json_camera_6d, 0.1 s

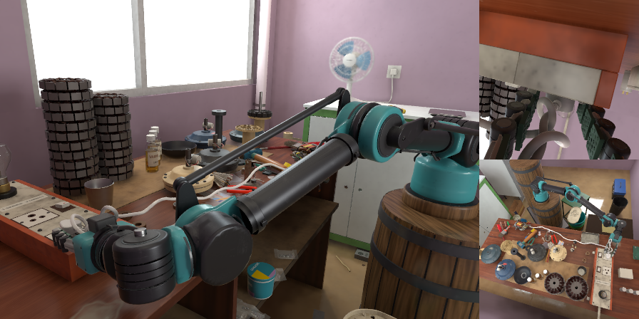R -299 131 620, -69 -2 72, -71 20 -68, 45. Camera 1152, 4 -95 -30
{"arm": {"position": [-0.299, 0.131, 0.620], "rotation": [0.127, 0.980, 0.152, -0.709, 0.196, -0.677], "gripper": 0.045}}

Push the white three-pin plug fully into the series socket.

{"arm": {"position": [-0.299, 0.130, 0.620], "rotation": [0.127, 0.980, 0.152, -0.710, 0.197, -0.676], "gripper": 0.046}}
